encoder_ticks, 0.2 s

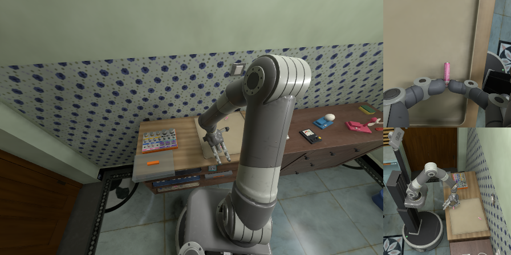R joints 3 30 20 127 147 -47 47, 463 20 896, -1 -32 -95, -94 -31 11, 3, tips 0 -15 158, 30 113 166, 0 11 160, -30 112 168. Torso joints 789. Base. Camera 16 163 1652, 62 4 -78, 7 -100 0
2085,2384,2279,3492,3716,1514,2587,3,0,-15,158,30,113,166,0,11,160,-30,112,168,789,0,0,2048

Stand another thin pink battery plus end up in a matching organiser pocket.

2105,2367,2319,3509,3702,1538,2502,0,0,-13,157,30,113,166,0,10,160,-30,117,163,789,0,0,2048
